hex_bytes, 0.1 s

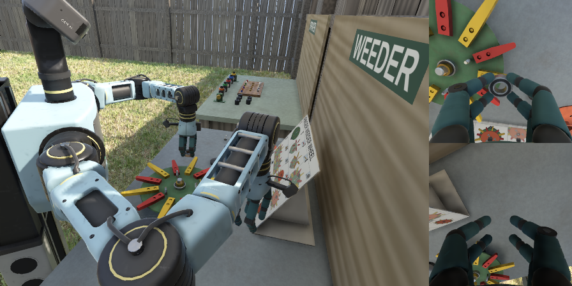R 97 421 443, 2 100 -1, -56 1 -83, 30, tips 19 -23 131, 19 23 131, -19 23 131, -19 -23 131. L -86 484 858, 0 100 1, 5 -1 100, 18, tips 19 17 130, 19 -17 131, -19 -19 131, -19 19 131. Base. Camera 619, 1 46 89, 100 -3 0

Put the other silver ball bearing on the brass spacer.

800800800800800800BC98008008008008008008008008008008008008136EE81C800800800F8C800800800800800800800800800800800800800800800
